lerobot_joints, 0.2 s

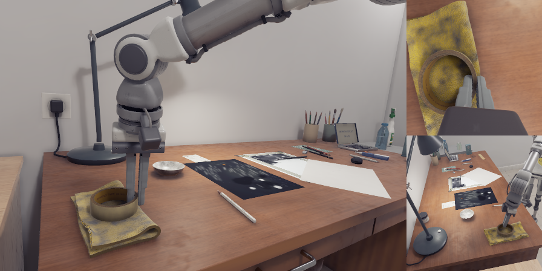R joints -54 77 -14 40 2 58 64, 512 504 30, 22 -5 -97, -22 -97 0, 6. Torso joints 274. Camera 88 635 220, 84 -52 -16, -52 -85 7
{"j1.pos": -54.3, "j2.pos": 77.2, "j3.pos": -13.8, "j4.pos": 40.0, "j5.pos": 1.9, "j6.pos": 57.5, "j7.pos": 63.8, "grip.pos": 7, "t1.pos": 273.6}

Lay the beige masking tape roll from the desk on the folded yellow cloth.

{"j1.pos": -54.3, "j2.pos": 77.2, "j3.pos": -13.8, "j4.pos": 40.0, "j5.pos": 1.9, "j6.pos": 57.5, "j7.pos": 63.8, "grip.pos": 50, "t1.pos": 273.6}
